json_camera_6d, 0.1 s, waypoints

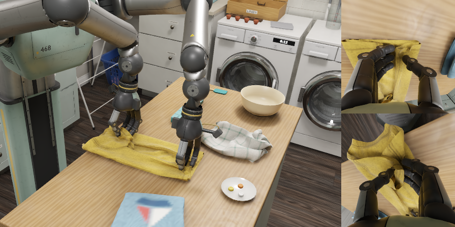R -159 57 1225, -16 90 40, 69 -19 70, 17, tips 0 -18 145, 23 17 147, 0 17 146, -23 17 147. L 39 147 1113, -14 94 32, -35 26 -90, 16, tips 0 18 145, 23 -16 146, 0 -16 147, -23 -16 147. Base. Camera 708, 6 -86 -50
{"right": {"position": [-0.159, 0.057, 1.225], "rotation": [-0.708, -0.388, 0.590, 0.688, -0.192, 0.700], "gripper": 0.017, "thumb": [0.000, -0.018, 0.145], "index": [0.023, 0.017, 0.147], "middle": [0.000, 0.017, 0.146], "ring": [-0.023, 0.017, 0.147]}, "left": {"position": [0.039, 0.147, 1.113], "rotation": [0.926, 0.237, -0.293, -0.351, 0.260, -0.900], "gripper": 0.016, "thumb": [0.000, 0.018, 0.145], "index": [0.023, -0.016, 0.146], "middle": [0.000, -0.016, 0.147], "ring": [-0.023, -0.016, 0.147]}, "base": [0.000, 0.000, 0.000]}

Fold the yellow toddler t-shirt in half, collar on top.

{"right": {"position": [-0.153, 0.054, 1.230], "rotation": [-0.708, -0.389, 0.589, 0.694, -0.229, 0.683], "gripper": 0.023, "thumb": [0.000, -0.021, 0.145], "index": [0.023, 0.019, 0.147], "middle": [0.000, 0.020, 0.146], "ring": [-0.023, 0.019, 0.146]}, "left": {"position": [0.042, 0.143, 1.119], "rotation": [0.926, 0.236, -0.294, -0.359, 0.318, -0.877], "gripper": 0.020, "thumb": [0.000, 0.020, 0.145], "index": [0.023, -0.019, 0.146], "middle": [0.000, -0.019, 0.147], "ring": [-0.023, -0.019, 0.147]}, "base": [0.000, 0.000, 0.000]}
